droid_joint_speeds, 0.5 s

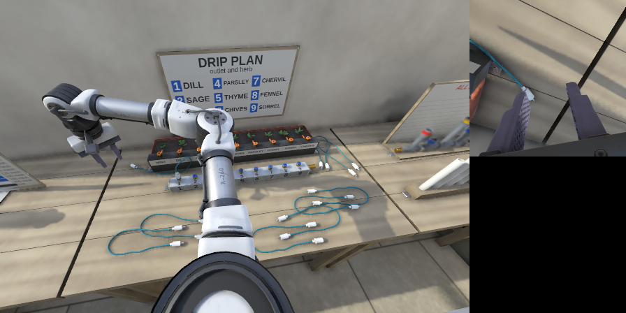R joints 8 96 -81 88 -88 95 43, 708 342 141, 7 6 -100, -61 79 1, 40. Torso joints 583. Base. Head -9 46. Camera 249 -12 575, 68 -11 -72, -15 -99 0

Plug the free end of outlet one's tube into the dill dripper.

[-0.28, -0.12, -0.17, -0.81, -0.04, -0.01, -1.11, 0.64, 0.000, 0.000, 0.000, 0.000, 0.00, 0.00]
